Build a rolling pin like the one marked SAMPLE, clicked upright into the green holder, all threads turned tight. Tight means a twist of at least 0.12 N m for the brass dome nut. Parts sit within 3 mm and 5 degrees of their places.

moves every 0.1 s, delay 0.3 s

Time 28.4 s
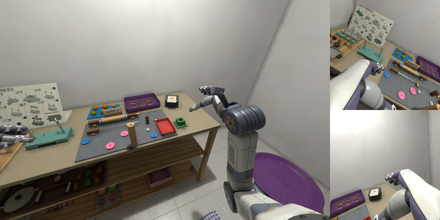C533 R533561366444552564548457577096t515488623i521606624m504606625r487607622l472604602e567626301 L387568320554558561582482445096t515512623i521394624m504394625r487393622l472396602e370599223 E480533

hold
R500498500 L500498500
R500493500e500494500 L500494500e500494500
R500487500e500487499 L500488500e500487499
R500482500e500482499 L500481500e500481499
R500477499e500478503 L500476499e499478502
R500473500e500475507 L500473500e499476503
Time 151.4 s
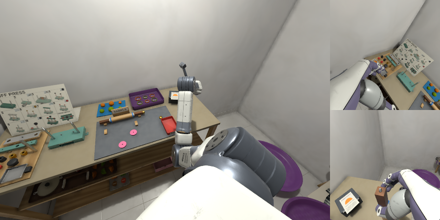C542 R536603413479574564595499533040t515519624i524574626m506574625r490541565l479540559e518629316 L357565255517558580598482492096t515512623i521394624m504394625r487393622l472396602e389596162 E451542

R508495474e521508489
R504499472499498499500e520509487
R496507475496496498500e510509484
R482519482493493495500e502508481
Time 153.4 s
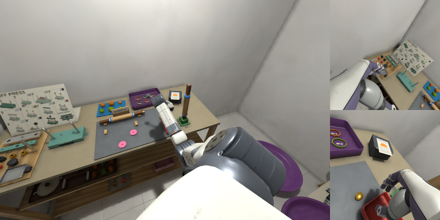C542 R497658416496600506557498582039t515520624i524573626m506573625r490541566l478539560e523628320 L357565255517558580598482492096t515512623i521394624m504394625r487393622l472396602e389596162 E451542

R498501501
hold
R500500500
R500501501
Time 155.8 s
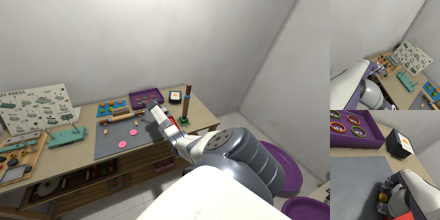C542 R489675422500600500551500586021t515527624i524562626m506564625r490541566l478539560e515622327 L357565255517558580598482492096t515512623i521394624m504394625r487393622l472396602e389596162 E451542

Rt501514497i499494499m500497498r500500497
Ri499494498m500496498l501501497
Ri499493498m500495498r500500497
Rr500500497l500500498
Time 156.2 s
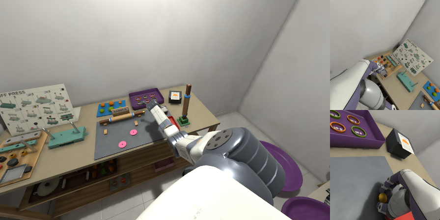C542 R489675422500600500551500586020t515527624i524560626m506562625r490541566l478539560e515622327 L357565255517558580598482492096t515512623i521394624m504394625r487393622l472396602e389596162 E451542

Rt502512497m499494498r500500497l500500498
Rr500500497l500500498
Rr500501497l500501498
R499499500t502513497i498493498l500501498
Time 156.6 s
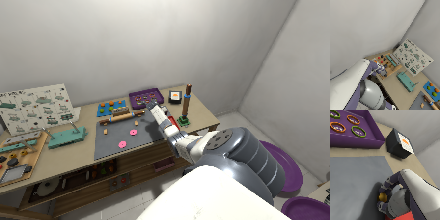C542 R489675422500600500551500586018t514528624i524560626m507562625r490541562l479540556e515622327 L357565255517558580598482492096t515512623i521394624m504394625r487393622l472396602e389596162 E451542

R500493500r500501498l500501498
R500486500
R502479500500497500500
R504473499500493500500i499492497r499501499l500501499
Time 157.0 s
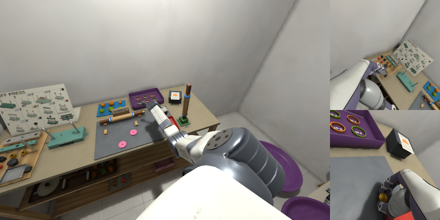C542 R489675422500600500551500586018t515528624i524560626m506562625r490541558l478541553e515622327 L357565255517558580598482492096t515512623i521394624m504394625r487393622l472396602e389596162 E451542

R508468499500488500500
R511467499500485500500
R513467499500482500500
R512468498500481500500
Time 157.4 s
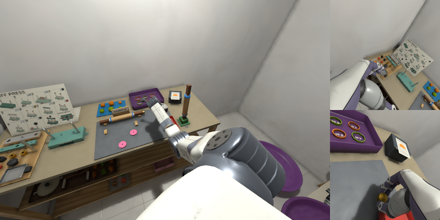C542 R489667422500600500547500588018t515529624i524560626m506562625r490542557l478542552e517623326 L357565255517558580598482492096t515512623i521394624m504394625r487393622l472396602e389596162 E451542

R512467499500481500500
R512467499499481500500
R512467499499481500500e526493509
R513468498500481500500
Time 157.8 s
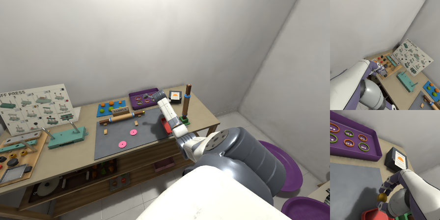C542 R494653421500600500523500597018t515528625i524560625m506562625r490542556l478542551e526624326 L357565255517558580598482492096t515512623i521394624m504394625r487393622l472396602e389596162 E451542

R513468498500481500500
R512467499500481501500
R512466499500481501500
R512468498499481500500
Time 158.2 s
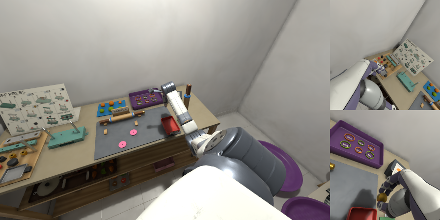C542 R499640421500600500499500600018t515528625i524560625m506562625r490542556l478542551e537622329 L357565255517558580598482492096t515512623i521394624m504394625r487393622l472396602e389596162 E451542

R512468498499481500500
R513467499500482500500
R513467499500482500500
R512467499500481500500
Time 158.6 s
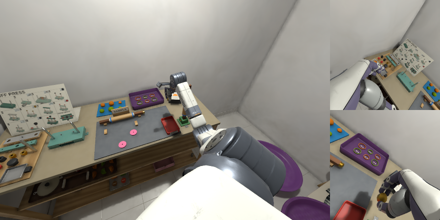C542 R505624420500600500467500594018t515528625i524560625m506562625r490542556l478542551e545616334 L357565255517558580598482492096t515512623i521394624m504394625r487393622l472396602e389596162 E451542

R512467498500481500500
R513467498500481500500
R512468499499481501500
R512468499499481501500
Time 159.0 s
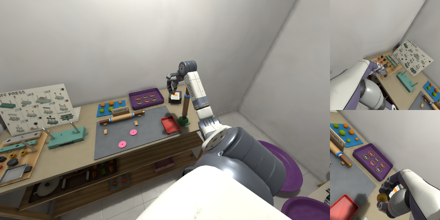C542 R510610419501600500442500582018t515528625i524560625m506562625r490542556l478542551e551609339 L357565255517558580598482492096t515512623i521394624m504394625r487393622l472396602e389596162 E451542

R512467499500481500500
R514469498500482500500e517468511
R520476497500486500500t501514496i498493498r500501499e528469505
R527483496500490500500e533473499
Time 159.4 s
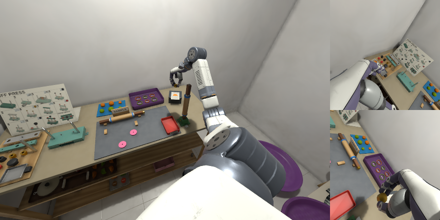C542 R515596419500600500422500562018t515528625i524560625m506562625r490542556l478542551e555598346 L357565255517558580598482492096t515512623i521394624m504394625r487393622l472396602e389596162 E451542

R529492496500494500500e529483494
R527498497e519493493
R516501498
hold
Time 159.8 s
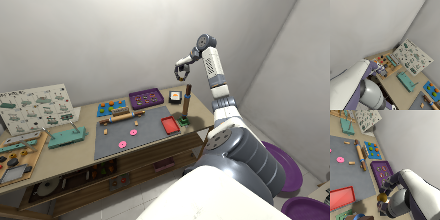C542 R522587418501600500411500545018t515529624i524560626m506562625r490543556l478542551e565586348 L357565255517558580598482492096t515512623i521394624m504394625r487393622l472396602e389596162 E451542

hold
hold
R505503496
R509506492e508506493
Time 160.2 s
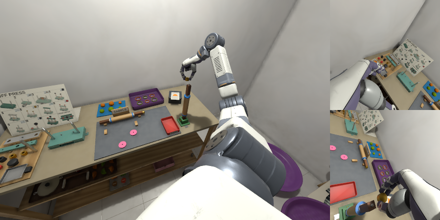C542 R531586417500600500409500542018t515529624i524560626m506562625r490543556l478542551e570585346 L357565255517558580598482492096t515512623i521394624m504394625r487393622l472396602e389596162 E451542

R509508491e511506491
R506508493e509506492
R503509496e505505495
R501508499
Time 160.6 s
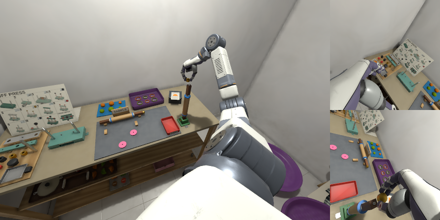C542 R532587415500600500409500542018t515529624i524560626m506562625r490543556l478542551e571587345 L357565255517558580598482492096t515512623i521394624m504394625r487393622l472396602e389596162 E451542

R500505500
R500503500
R500502500
R499502500499500500500
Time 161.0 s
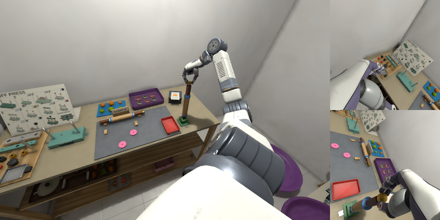C542 R534590413500600500409500542018t515529624i524560626m506562625r490543556l478542551e574589342 L357565255517558580598482492096t515512623i521394624m504394625r487393622l472396602e389596162 E451542

hold
hold
R501502501
R501502502500503500500
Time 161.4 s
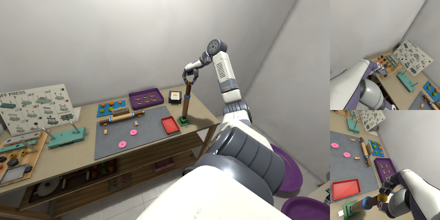C542 R534591413500600500409500542018t514529624i524560626m506562625r490543556l478542551e574589342 L357565255517558580598482492096t515512623i521394624m504394625r487393622l472396602e389596162 E451542

R501502502500517500500
R501502501500533500500
R501502501500546500500
R500502501500553500500
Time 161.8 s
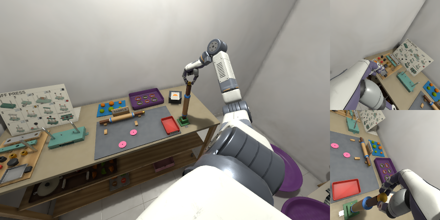C542 R534591414500600500410500544017t514529624i524560626m506562625r490543556l478542551e574589342 L357565255517558580598482492096t515512623i521394624m504394625r487393622l472396602e389596162 E451542

R500502501500556500500
R501502501500557500500
R500502500500557500500e489497509
R500502500500556500500
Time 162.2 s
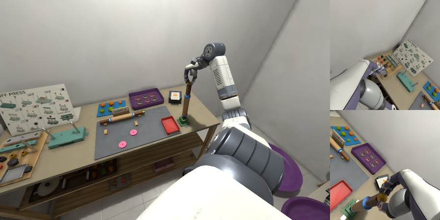C542 R534591414500600500451500587017t514529624i524560626m506562625r490543556l478542551e574596338 L357565255517558580598482492096t515512623i521394624m504394625r487393622l472396602e389596162 E451542

R500502500500546499500
R500501500500535499500e505471513
R499501500500529500500e524448511
R500501500500527500500e525437510
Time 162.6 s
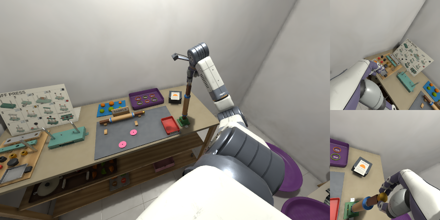C542 R534591414499600500530500595017t514529624i524560626m506563625r490543556l478542551e569595341 L357565255517558580598482492096t515512623i521394624m504394625r487393622l472396602e389596162 E451542

R501501499499520500500e513453507
R500501500499513500500e505472504
R499501500500509501500e502481503
R500501500500508501500e500484503
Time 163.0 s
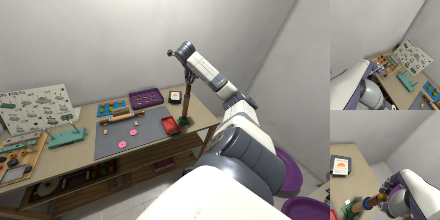C542 R534591414500600501570499572017t513529624i524560626m506563625r490543556l478542551e575576346 L357565255517558580598482492096t515512623i521394624m504394625r487393622l472396602e389596162 E451542

R500501500500508500500e499484503
R499501500500508500500e499483503
R499501500500508500500e499484503
R499501500499508500500t503512496i498491497e498486503
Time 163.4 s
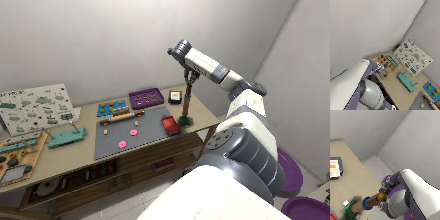C542 R535591414500600501581500559017t514529624i524560626m506563625r490543556l478542551e576566348 L357565255517558580598482492096t515512623i521394624m504394625r487393622l472396602e389596162 E451542

R500502499499508500500e497487503 Le500499499
R499502499500508500500e497487503 Le500501499
R499501499500508500500e496487503 Le500502500
R499502500499508500500e495487503 Le500502501
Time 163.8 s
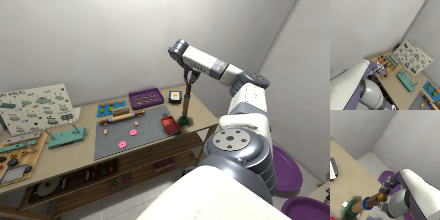C542 R534591414500600501587500549017t514529624i524560626m506563625r490543556l478542551e575560349 L357565255517558580598482492096t515512623i521394624m504394625r487393622l472396602e389596162 E451542

R499501500499508500500e495487503 Le500502501
R499501499500510500500e493484503 Le500501500
R499502499500514500500e490482504
R499501499500517500500e487480505
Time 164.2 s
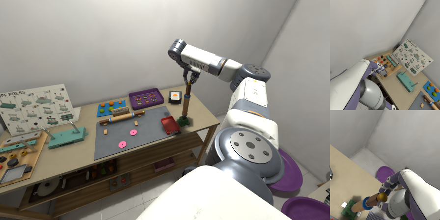C542 R534591414500600501593500538017t514529624i524560626m506563625r490543556l478542551e573554350 L357565255517558580598482492096t515512623i521394624m504394625r487393622l472396602e389596162 E451542

R499501500500518500500e485479505
R499501500499518500500
R499501499499518500500e484485505
R499501500500522499500e481483505
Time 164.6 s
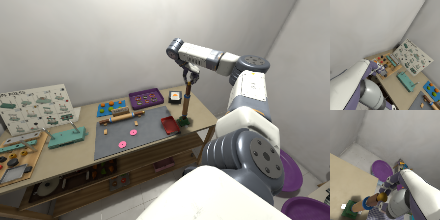C542 R534591414500600501598500519017t515529624i524560626m506563625r490543556l478542551e570546352 L357565255517558580598482492096t515512623i521394624m504394625r487393622l472396602e389596162 E451542

R499501500500531500500e472479507
R499501500500531500500e473483506
R499500500500518500500
hold
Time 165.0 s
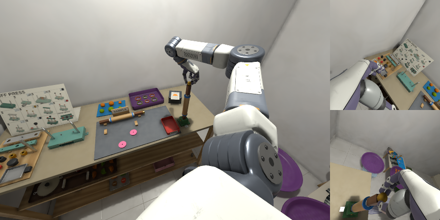C542 R535591414500600501599500490018t515529624i524560626m506562625r490543556l478542551e563539354 L357565255517558580598482492096t515512623i521394624m504394625r487393622l472396602e389596162 E451542

hold
hold
Rt501507499i499495499m500497499
R499501500500499500500t500501500i500499500m500499500
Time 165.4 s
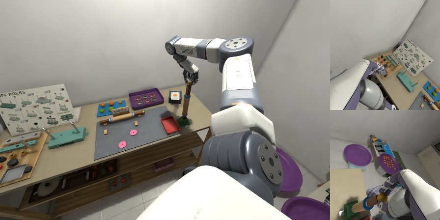C542 R535591414500600501592500461018t515529624i524560626m506562625r490543556l478542551e556535355 L357565255517558580598482492096t515512623i521394624m504394625r487393622l472396602e389596162 E451542

R499500500500496500500t500498500i500502500m500502500
R499500500499492501500t500496500i500504500m500504500
R499500500499481501500t500494500i500509499m500507500r500499502l500499501e515506496
R500500500500469500500t500496500i499509499r500498504l500498503e526513493
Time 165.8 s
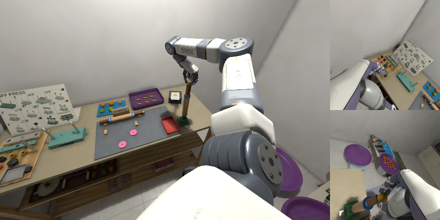C542 R535591414500600501593500462019t515528624i524561626m506563625r490543556l478542551e556535355 L357565255517558580598482492096t515512623i521394624m504394625r487393622l472396602e389596162 E451542

R500500500500458500500t500499500i499505499r500497505l501498506e534520490
R501500500500452500500i500501500m501500500r500499506l501499503
R501500500501451501500i500499500l501498503
R500500500501451501500r500500504l501499503
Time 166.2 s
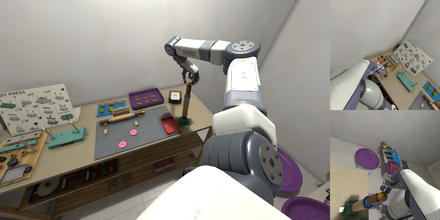C542 R535591414500600500599500488032t514523624i524570625m506570626r490542558l478541552e562537354 L357565255517558580598482492096t515512623i521394624m504394625r487393622l472396602e389596162 E451542

R500500500500450500500i500499500r500500502
R500500500500451500500r500500502
R500501500500450500500l500500501
R500500499500450500500
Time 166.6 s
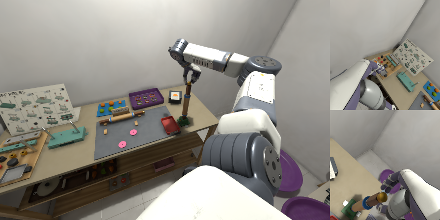C542 R534591414499600500582501557032t515524624i523570625m507570626r490540564l479539558e579549347 L357565255517558580598482492096t515512623i521394624m504394625r487393622l472396602e389596162 E451542

R501500499500450500500
R501501500500450500500
R500501500500451501500
R500501500500450501500
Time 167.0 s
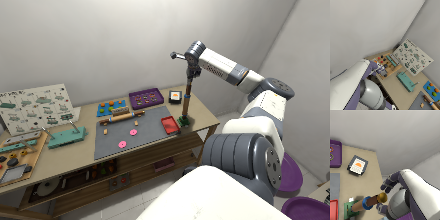C542 R534591414499600499523501597031t515524624i524570625m507570626r490540566l479539559e590564337 L357565255517558580598482492096t515512623i521394624m504394625r487393622l472396602e389596162 E451542

R500501501500450500500e498500502
R500500501500451500500t500504501i500495500m500494500
R500499501500455501500
R500500500501462501500t500504500i500495500m500494500
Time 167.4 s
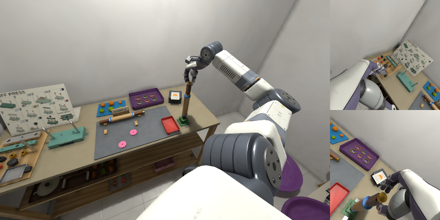C542 R534591413500600499451501587031t515524624i524570625m507570626r490540566l479539559e594569332 L357565255517558580598482492096t515512623i521394624m504394625r487393622l472396602e389596162 E451542

R500500500501477500500t500506500i500495500m500494500
R500500500500491500500t500501500i500495500m500494500
R500500499i500497500m500499500
Rt501507498m499497498
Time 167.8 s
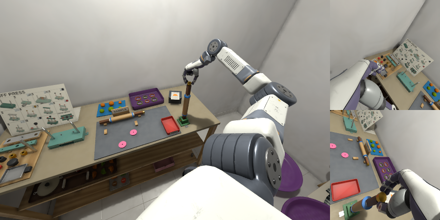C542 R535591414500600499411500546023t515527625i524565625m507564626r490540566l479539559e591564336 L357565255517558580598482492096t515512623i521394624m504394625r487393622l472396602e389596162 E451542

R500501500500503499500t501513496i499497498m499495497r500500497l500501498
R500500500500507500500t501516496i499495498m499493497l501500497
R500500500500518500500t501514496r500500497l501501497e505515492
R500500500500531500500r500500497l501501498
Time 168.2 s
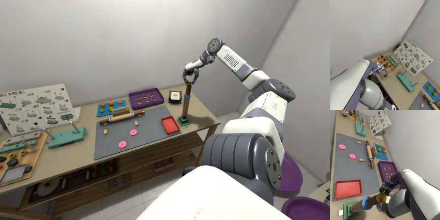C542 R535591414499600499405500532020t515527625i524562626m506562626r490540566l479539559e590563337 L357565255517558580598482492096t515512623i521394624m504394625r487393622l472396602e389596162 E451542

R500500500500541500500i499494498r500500497l501500498
R500500500500547500500r500500497l500500498
R499500500500550500500e504502495
R499500500500551500500r500501497l500500498
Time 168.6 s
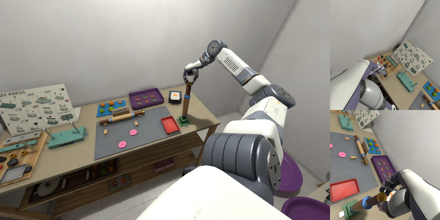C542 R535591414500600499417500556018t514529624i524562625m506561625r490540562l479540556e592568334 L357565255517558580598482492096t515512623i521394624m504394625r487393622l472396602e389596162 E451542

R499500500500551500500
R499500500500551500500r500501498l500501498
R499500500500550499500
R499500501499551499500r500501499
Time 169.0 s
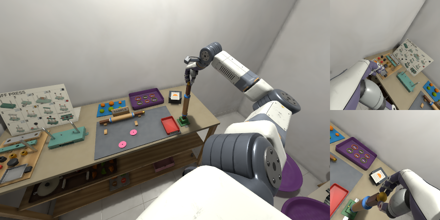C542 R535591414499600499473500596018t514529624i524562625m506561626r490541559l479540554e594569332 L357565255517558580598482492096t515512623i521394624m504394625r487393622l472396602e389596162 E451542

R499499501499551500500
R499499500499550500500
R499500500499551499500t504513497r499501499l500501499e463468524
R499499500499551499500
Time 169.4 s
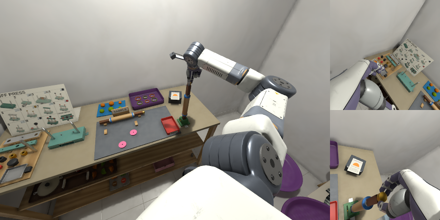C542 R534591414499600500537500593018t514529624i524562625m506561626r490541557l478541552e588559340 L357565255517558580598482492096t515512623i521394624m504394625r487393622l472396602e389596162 E451542

R500499501499551499500
R499500501499550500500e458473517
R499500500499546500500e460469512
R500498501500538500500e466474508
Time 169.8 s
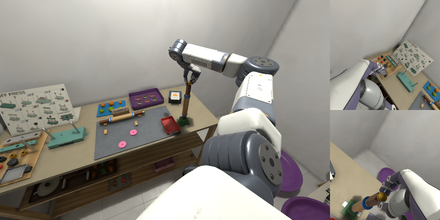C542 R535591414499600501594500535018t514529624i524562625m505561626r490543556l478542551e574546350 L357565255517558580598482492096t515512623i521394624m504394625r487393622l472396602e389596162 E451542

R500498501500523500500
hold
hold
R500499501499500501500t502509498i499495499m501494498
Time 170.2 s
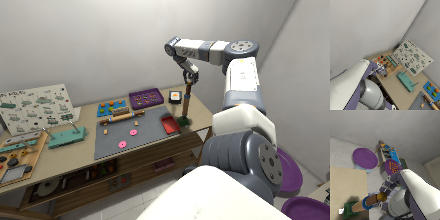C542 R535592414500600501597500477018t515529624i524562625m505561626r490543556l478542551e558536355 L357565255517558580598482492096t515512623i521394624m504394625r487393622l472396602e389596162 E451542

R499499501499499501500t501503499i500498499m500498499
R499499501499497501500t500499500i500501500m500501500
R500500501499492501500t500497500i500503500m499503500
R500500500500481501500t500495500i500505500m500505500e517508496
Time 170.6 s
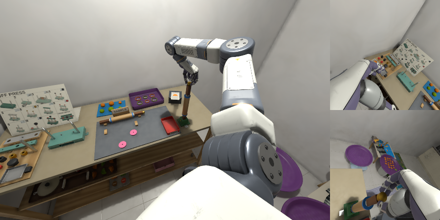C542 R535591414500600501593500464018t514529624i524562625m506562626r490543556l478542551e556535355 L357565255517558580598482492096t515512623i521394624m504394625r487393622l472396602e389596162 E451542

R500500500500469500500t500495500i500506500m500508499r500500503l501498504
R500499500500460500500t500497500i500504500m501506499r500499504l500499503e533520490
R500500499500454501500m501502499r500498507l501498505
R501500500500452501500i499500500r500499504l500500503
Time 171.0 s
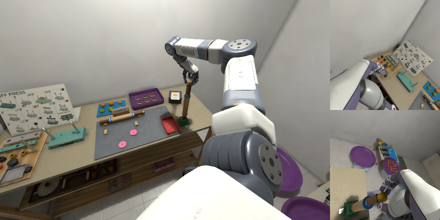C542 R535592414499600500597500478025t514526624i524566625m505565626r490543556l478542551e560537354 L357565255517558580598482492096t515512623i521394624m504394625r487393622l472396602e389596162 E451542

R501500500501451500500t501500500m500499500r500501503l500500503
R500500500501452500500r500500502l500500502
R500500500500452500500r500500502
R500500500500452500500l501500501
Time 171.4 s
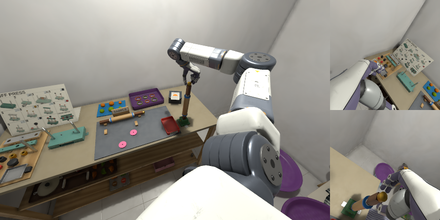C542 R534591414499600499591501541032t514523624i524570625m506570625r490541562l478540556e575546349 L357565255517558580598482492096t515512623i521394624m504394625r487393622l472396602e389596162 E451542

R501501500500451500500r500499501l501500501
R501501499500451501500
R500501499500452501500r500499501l500499501e513524482
R500501500500451501500
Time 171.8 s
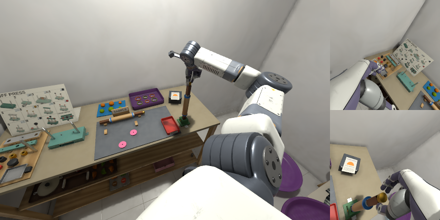C542 R534591414499600499542501591032t515523624i523570625m506570625r490541565l478540558e588560340 L357565255517558580598482492096t515512623i521394624m504394625r487393622l472396602e389596162 E451542

R500500501500452501500t500505500i500496500m500495500e502511495
R500500501501456500500
R500500500501463500500t500505500i500496500m500495500
R500500500500477500500t500505500i500496500m500495500
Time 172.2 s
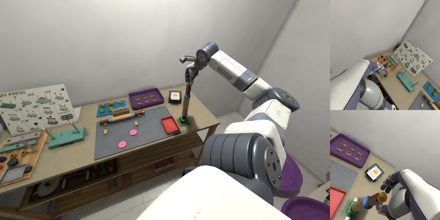C542 R534591414499600499472501596032t515523624i523570625m506570625r490540566l478539559e594569332 L357565255517558580598482492096t515512623i521394624m504394625r487393622l472396602e389596162 E451542

Rt500499500i500496500m500495500
Ri500495500m500498500
Ri500495500m500501500
R500500500500502500500t500505499i500499500m500498499
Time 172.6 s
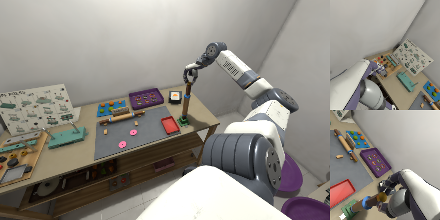C542 R535591414500600499428500569021t515528625i523565625m506564625r490540566l478539560e593569333 L357565255517558580598482492096t515512623i521394624m504394625r487393622l472396602e389596162 E451542

R500500500500506500500t500511498i500499499m500496499r500500498l501500499
R501500500500518500500r500500497l501501497
R500500500500531500500t501510498i499497499m500496499r500500497e503506495
R500500499500540500500i499496499m500495498r500500497l501500497
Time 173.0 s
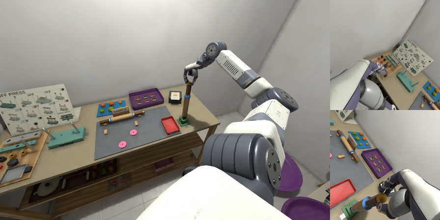C542 R535591414500600499428500569021t515526625i524561626m506562625r490540566l478539560e593569333 L357565255517558580598482492096t515512623i521394624m504394625r487393622l472396602e389596162 E451542

R499500500500546500500r500500497l501500498
R499500500499548499500t502510497i499495498m500494497r500500497l500500498e493486511
R499500500499549499500t502512497i499494498r500500497l500500498
R499500501500549500500t503513496i499494498m499493497r500501497l500500498
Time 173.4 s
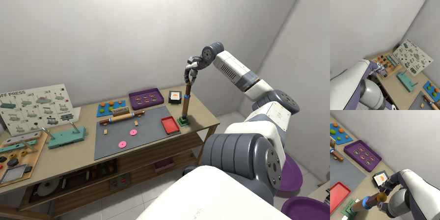C542 R535591414499600499461500592019t515529624i524563625m506562626r490540562l479540556e594570332 L357565255517558580598482492096t515512623i521394624m504394625r487393622l472396602e389596162 E451542

R499500500500549500500l500501498
R499500500500549499500r500501498l500501498
R499500500499549499500r500501498
R499500501499549499500
